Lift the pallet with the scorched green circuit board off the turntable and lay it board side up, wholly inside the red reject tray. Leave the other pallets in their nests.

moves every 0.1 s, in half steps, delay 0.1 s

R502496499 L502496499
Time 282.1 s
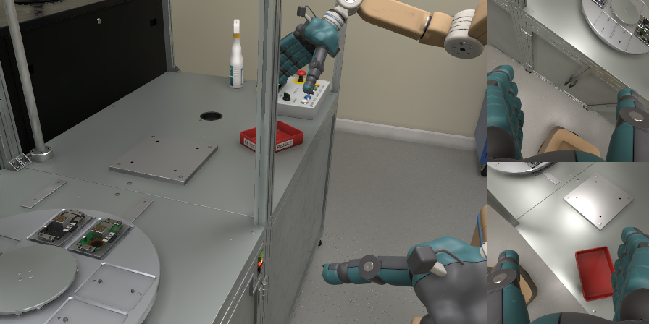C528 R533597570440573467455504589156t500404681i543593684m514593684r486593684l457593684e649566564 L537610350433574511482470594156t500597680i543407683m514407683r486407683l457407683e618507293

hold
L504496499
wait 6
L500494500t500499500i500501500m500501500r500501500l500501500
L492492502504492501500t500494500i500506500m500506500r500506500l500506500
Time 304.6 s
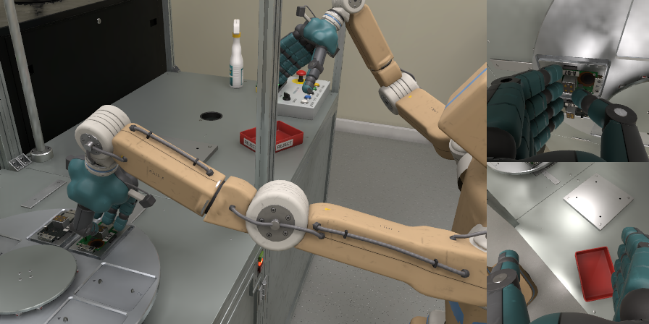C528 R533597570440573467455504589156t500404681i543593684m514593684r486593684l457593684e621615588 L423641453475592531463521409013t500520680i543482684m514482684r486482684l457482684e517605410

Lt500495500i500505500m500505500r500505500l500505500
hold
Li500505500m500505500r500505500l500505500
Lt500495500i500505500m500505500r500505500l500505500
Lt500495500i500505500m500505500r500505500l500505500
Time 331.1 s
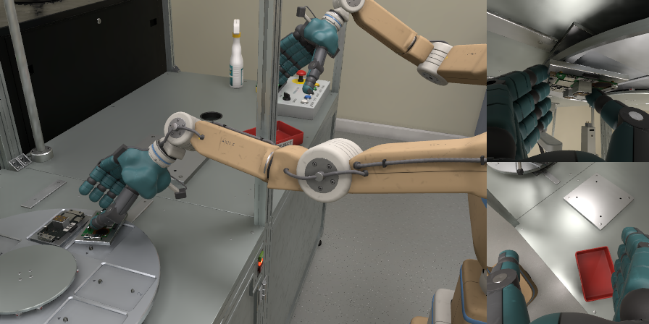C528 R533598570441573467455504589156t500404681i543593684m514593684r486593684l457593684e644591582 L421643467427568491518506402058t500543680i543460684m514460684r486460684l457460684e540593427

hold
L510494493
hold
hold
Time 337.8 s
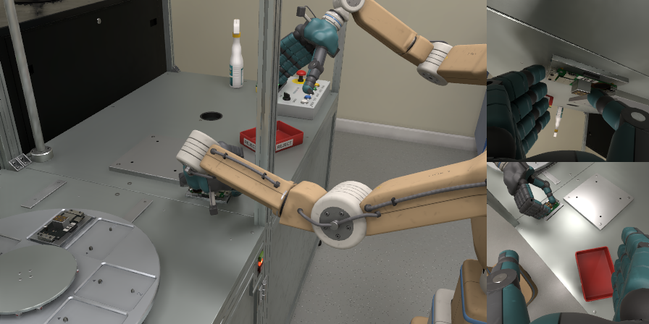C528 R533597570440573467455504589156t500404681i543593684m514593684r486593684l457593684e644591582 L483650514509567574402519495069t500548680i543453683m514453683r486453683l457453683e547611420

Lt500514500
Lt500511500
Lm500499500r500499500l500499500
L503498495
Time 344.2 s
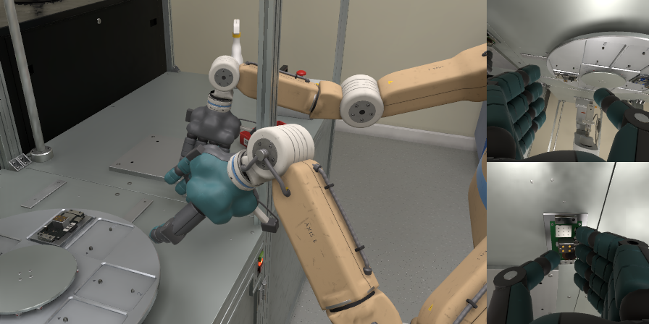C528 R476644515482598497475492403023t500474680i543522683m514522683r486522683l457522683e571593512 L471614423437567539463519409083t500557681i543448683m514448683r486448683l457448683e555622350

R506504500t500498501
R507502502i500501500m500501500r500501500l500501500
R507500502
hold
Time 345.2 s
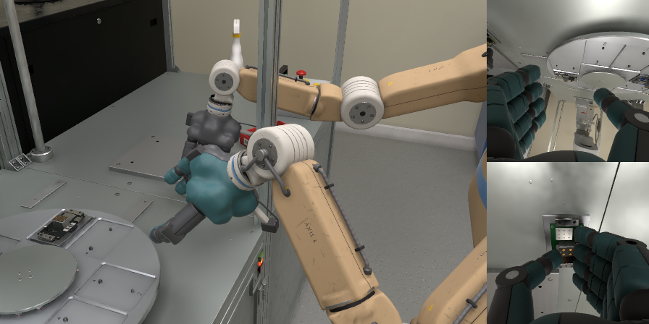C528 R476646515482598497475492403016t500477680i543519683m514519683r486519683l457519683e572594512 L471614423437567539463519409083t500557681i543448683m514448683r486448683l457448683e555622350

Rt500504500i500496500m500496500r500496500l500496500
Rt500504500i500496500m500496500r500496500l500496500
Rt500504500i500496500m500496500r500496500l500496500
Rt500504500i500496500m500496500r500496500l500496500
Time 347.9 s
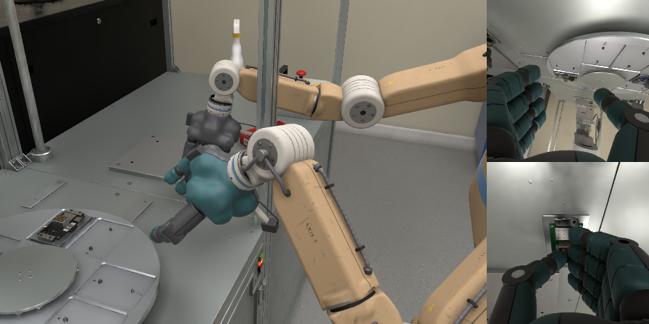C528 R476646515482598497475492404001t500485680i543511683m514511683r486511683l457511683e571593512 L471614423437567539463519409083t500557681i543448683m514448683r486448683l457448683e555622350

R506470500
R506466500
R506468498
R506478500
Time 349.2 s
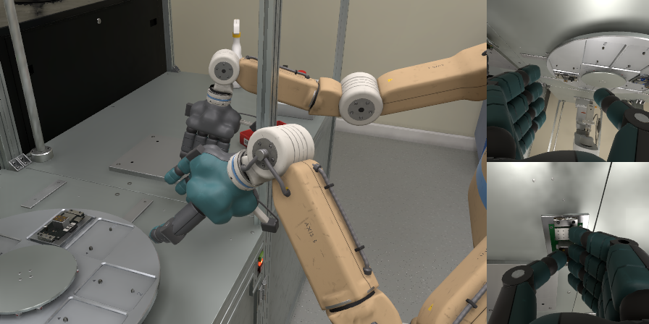C528 R476640515482598497475492403001t500485680i543511683m514511683r486511683l457511683e571592513 L471614423437567539463519409083t500557681i543448683m514448683r486448683l457448683e555622350

hold
hold
R507486510500496500500
R511474520500492500500
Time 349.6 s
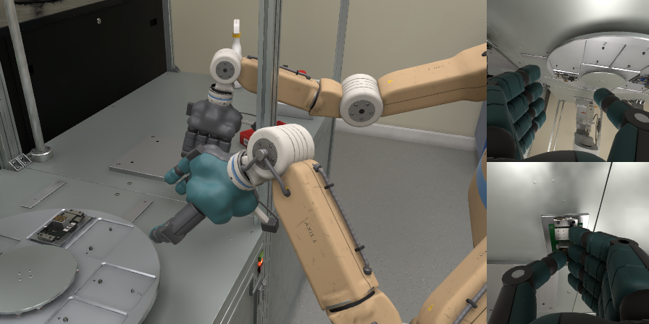C528 R477640515482598497475492403001t500485680i543511683m514511683r486511683l457511683e571593513 L471614423437567539463519409083t500557681i543448683m514448683r486448683l457448683e555622350

R515464535500488500500
R520462548500484500500
R524466568498478501500
R531474583500474500500
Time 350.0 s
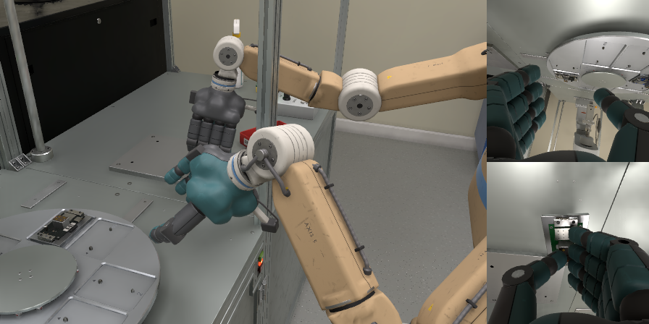C528 R479634522482598495484492402001t500485680i543511683m514511683r486511683l457511683e572591518 L471614423437567540463519409083t500557681i543448683m514448683r486448683l457448683e555622350

R537484589500472500500
R539490588500470500500
R545494588500472500500
R548494585500472500500
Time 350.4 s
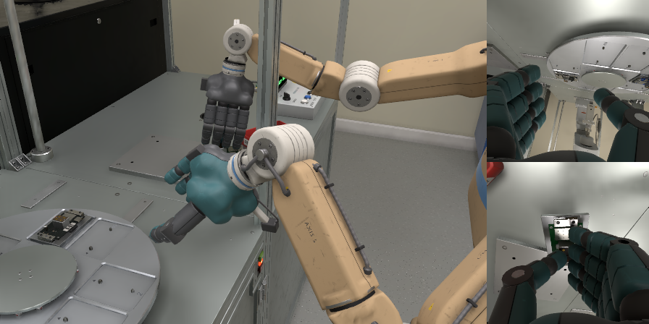C528 R486631542484598491508492401001t500485680i543511683m514511683r486511683l457511683e575590530 L471614423437567540463519409083t500557681i543448683m514448683r486448683l457448683e556622350

R551496582500472500500
R553496582500474500500
R557496580500474500500
R559496580502474499500
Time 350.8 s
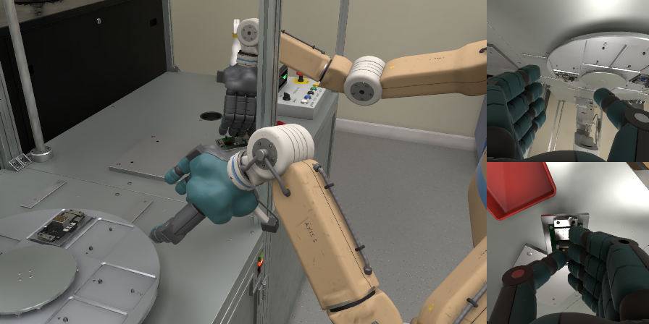C528 R496631560486598487528492404001t500485680i543511683m514511683r486511683l457511683e581590542 L471614423437567540463519409083t500557681i543448683m514448683r486448683l457448683e556621350

R562498577501474497500
R562496575500474500500
R565498572500476500500
R566498569500476500500
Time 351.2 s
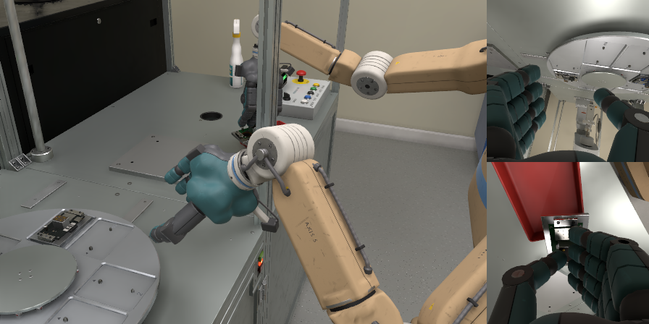C528 R509631577488598485546492412001t500485680i543511683m514511683r486511683l457511683e589590552 L471614423437567540463519409083t500557681i543448683m514448683r486448683l457448683e556621350

R559498559500478500500
R549496547500482500500
R538498532502488499500
R528498522502492499500
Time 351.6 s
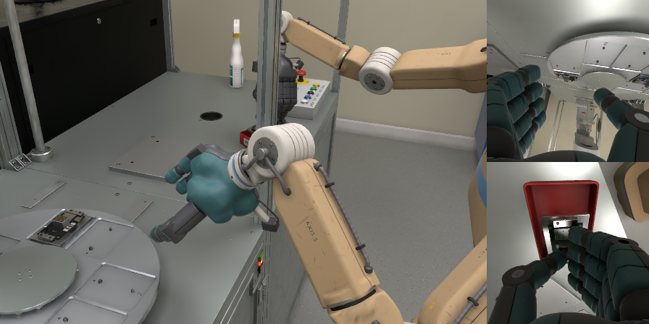C528 R519631588491598483559492419001t500485680i543511683m514511683r486511683l457511683e596589560 L471614423437567539463519409083t500557681i543448683m514448683r486448683l457448683e556621350

R518498509
hold
R503494497
hold
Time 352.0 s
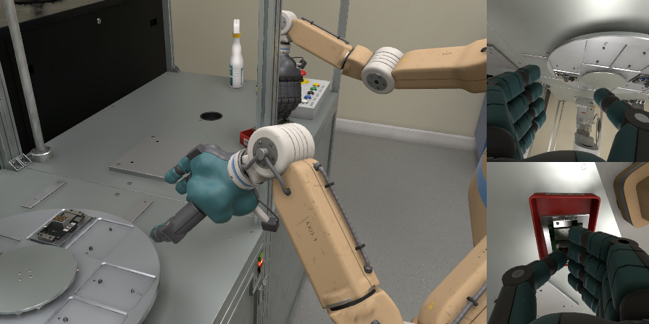C528 R523632592491598483561492422001t500485680i543511683m514511683r486511683l457511683e598590562 L471614423437567539463519409083t500557681i543448683m514448683r486448683l457448683e556622350

R503494497
R508500498497500505500
R511508501494500508500
R511522503494500508500
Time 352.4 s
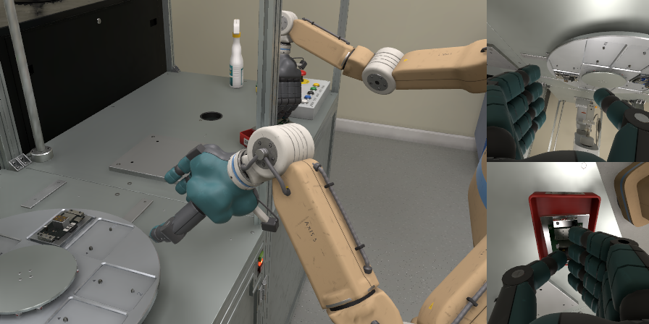C528 R523633592490598482562492422001t500485680i543511683m514511683r486511683l457511683e599590562 L471614423437567539463519409083t500557681i543448683m514448683r486448683l457448683e555621350

R508532499
R505534496
R501528496
R503522497
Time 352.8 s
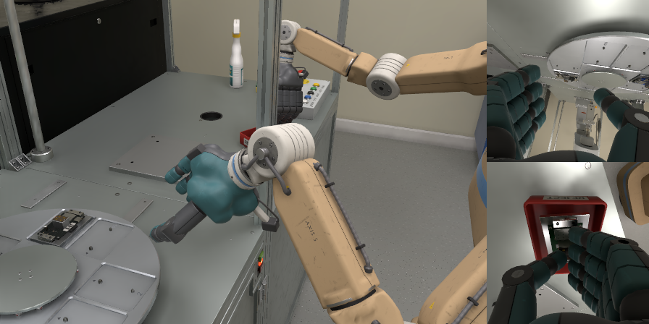C528 R524639592487597480562492422001t500485680i543511683m514511683r486511683l457511683e602594563 L471614423437567539463519409083t500557681i543448683m514448683r486448683l457448683e556621350

R505516496
R505510496
R503506497
R504502499
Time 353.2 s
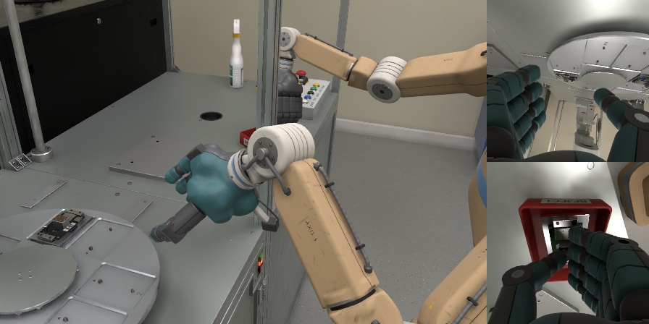C528 R524644592487597480562492422001t500485680i543511683m514511683r486511683l457511683e603596563 L471614423437567539463519409083t500557681i543448683m514448683r486448683l457448683e556621350

R503500497
hold
hold
hold
R503498497
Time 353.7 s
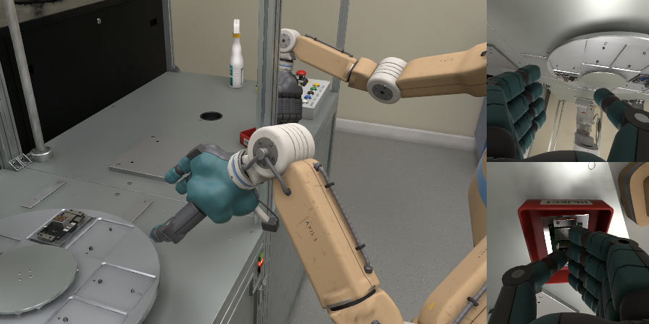C528 R524645592487597480562492422001t500485680i543511683m514512683r486511683l457511683e603597563 L471614423437567539463519409083t500557681i543448683m514448683r486448683l457448683e556621350

R503500497
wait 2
R501502497t500511495i500496498m500496498r500496498l500496498
Rt500503498i500501499m500501499r500501499l500501499
Rt500494500i500507500m500507500r500507500l500507500
R503502497t500490501i500509500m500509500r500509500l500509500
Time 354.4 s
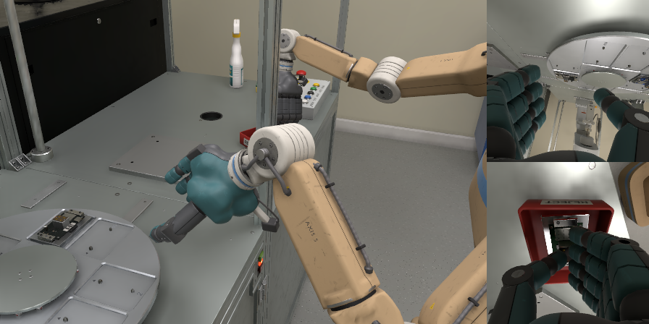C528 R524645592487597480562492422001t500485679i543512683m514512683r486512683l457512683e602597562 L471614423437567539463519409083t500557681i543448683m514448683r486448683l457448683e556622350

Rt500489502m500510501
Rt500493501m500508501
Rm500506501
Rm500502500
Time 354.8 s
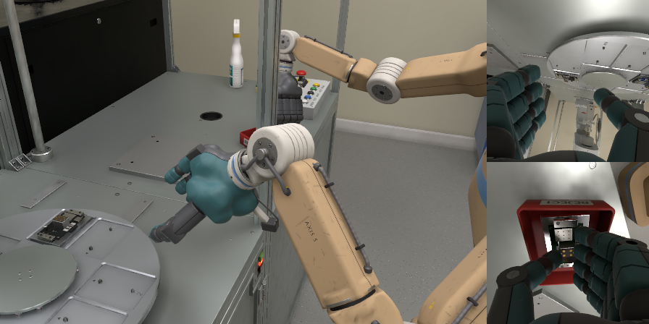C528 R523646592487597480562492422019t500476680i543521683m514521683r486521683l457521683e603597562 L471614423437567539463519409083t500557681i543448683m514448683r486448683l457448683e555622350

R504494499m500501500
R504490499m500500501
Rm500500501
hold
hold
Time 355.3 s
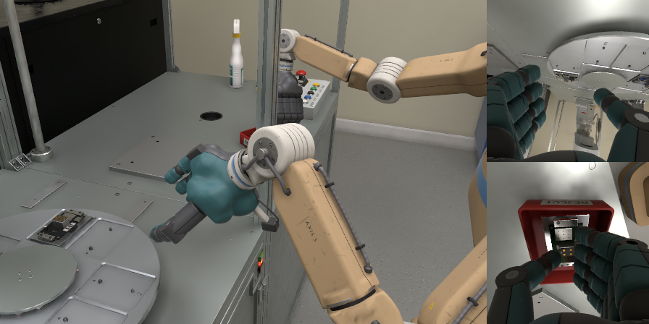C528 R524645592487597480562492422020t500476680i543521683m514521683r486521683l457521683e603597562 L471614423437567539463519409083t500557681i543448683m514448683r486448683l457448683e556622350

hold
hold
R501494496
R500494494
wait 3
R503484497t500494500i500506500m500506500r500506500l500506500
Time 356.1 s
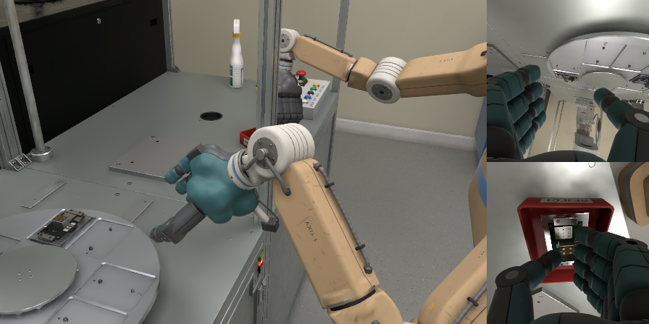C528 R523645592487597480562492422020t500476680i543521683m514521683r486521683l457521683e602597562 L471614423437567539463519409083t500557681i543448683m514448683r486448683l457448683e556622350

R503468497t500488500i500511500m500511500r500511500l500511500
R504450499t500483500i500516500m500516500r500516500l500516500
R504440499499500504500t500481500i500518500m500518500r500518500l500518500
R505434496505500515500t500481500i500518500m500518500r500518500l500518500
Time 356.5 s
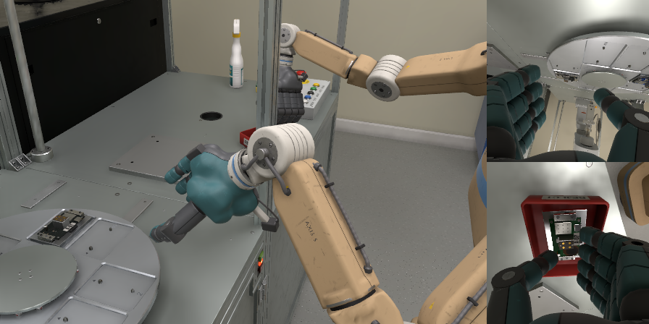C528 R523640592487597480562492422037t500468681i543530683m514530683r486530683l457530683e602595563 L471614423437567539463519409083t500557681i543448683m514448683r486448683l457448683e556622350

R509432495510500526500
R513434496510500532500
R511434496510498532500
R510442497509498529500
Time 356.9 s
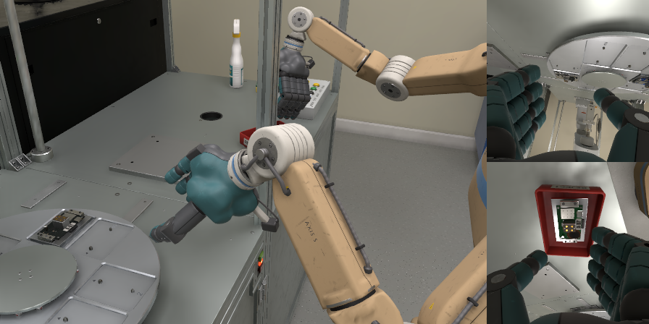C528 R524628591474595485562505422068t500453681i543546683m514546683r486546683l457546683e613598569 L471614423437567539463519409083t500557681i543448683m514448683r486448683l457448683e556621350

R507450496505500523500t500498500
R505466496504500518500
R503478497502498512500
R503488497
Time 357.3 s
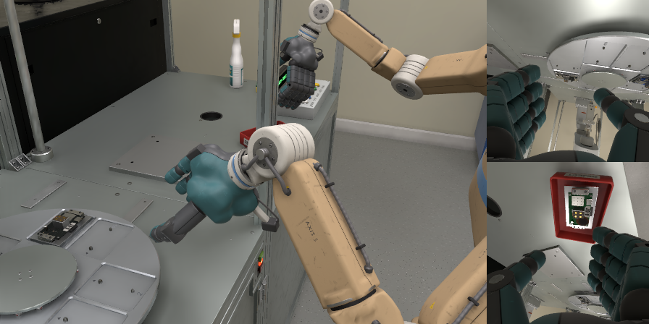C528 R525616591455589492559523423073t500450680i543548683m514548683r486548683l457548683e624598574 L471614423437567539463519409083t500557681i543448683m514448683r486448683l457448683e555622350

hold
R503496497500500500500
hold
hold
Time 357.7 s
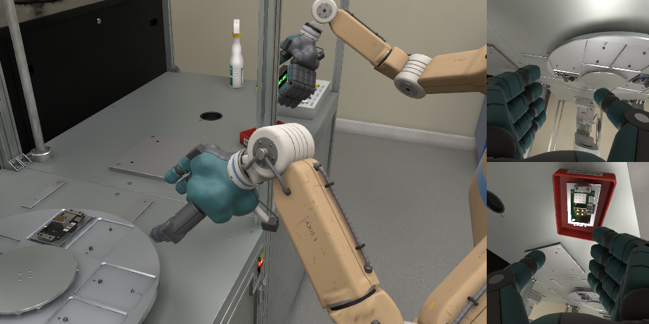C528 R525615591453588491559524423073t500449680i543548683m514548683r486548683l457548683e626598575 L471614423437567539463519409083t500557681i543448683m514448683r486448683l457448683e555622350

hold
R501496497
hold
hold
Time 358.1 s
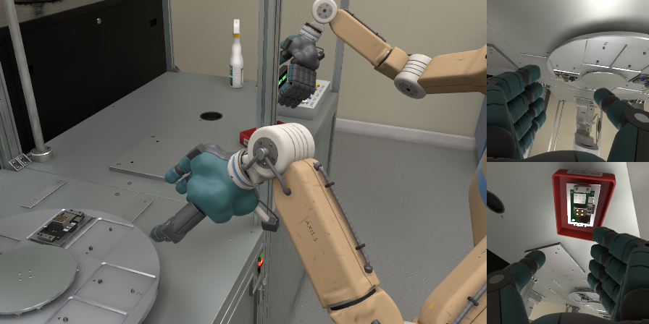C528 R525615591453588491559524423073t500449680i543548683m514548683r486548683l457548683e626598575 L471614423437567539463519409083t500557681i543448683m514448683r486448683l457448683e555622350

hold
hold
hold
hold
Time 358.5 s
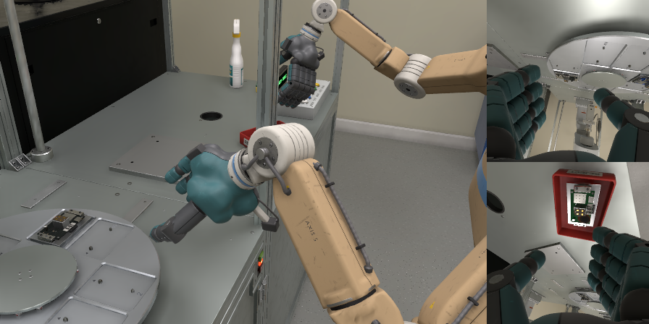C528 R525615591453588491559524423073t500449680i543548683m514548683r486548683l457548683e626598575 L471614423437567539463519409083t500557681i543448683m514448683r486448683l457448683e555622350

done
